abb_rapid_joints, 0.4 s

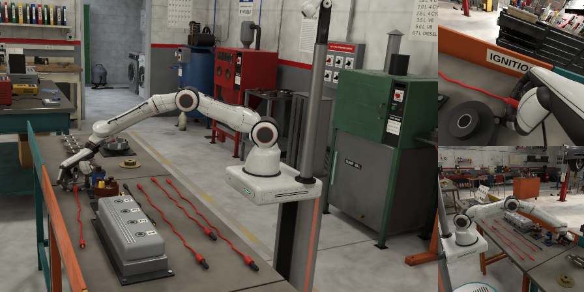R joints 32 65 55 -121 -47 141, 806 -291 878, 2 30 -95, 99 -11 -1, 7, tips 25 44 154, 25 83 156, 9 63 91, -14 60 81, -31 58 74. Torso joints 595. Base. Camera 1074 1602 1622, -43 -86 -26, -90 43 6
MoveAbsJ [31.6,65.1,55.5,-121.2,-46.7,141.2], vmax, fine, tool0;
g_MoveTo 7.4;
Set_thumb [24.6,44.4,154.2];
Set_index [25.5,83.2,156.4];
Set_middle [9.1,63.1,91.2];
Set_ring [-13.9,60.0,81.4];
Set_little [-31.1,58.5,73.6];
Set_torso [595.0];
Set_base [0.0,0.0,0.0];

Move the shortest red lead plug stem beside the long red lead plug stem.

MoveAbsJ [31.6,65.5,55.5,-121.1,-46.5,141.0], vmax, fine, tool0;
g_MoveTo 12.9;
Set_thumb [24.9,40.1,154.1];
Set_index [25.1,88.9,156.2];
Set_middle [9.1,63.3,91.1];
Set_ring [-13.9,60.2,80.3];
Set_little [-30.8,58.4,72.7];
Set_base [0.0,0.1,0.0];
